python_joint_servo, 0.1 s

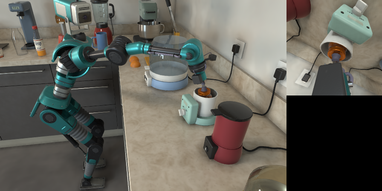R joints -35 144 5 26 -20 65 -72, 624 -490 127, 36 -18 -92, -60 71 -37, 0. Torso joints 389. Camera 276 -1153 530, 12 85 -51, 99 -14 -1
arm.servo_j([-0.604, 2.522, 0.095, 0.457, -0.346, 1.138, -1.252])
arm.gripper.move(0.000)
torso.move(0.389)

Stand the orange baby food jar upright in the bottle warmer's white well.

arm.servo_j([-0.647, 2.524, 0.097, 0.433, -0.328, 1.140, -1.259])
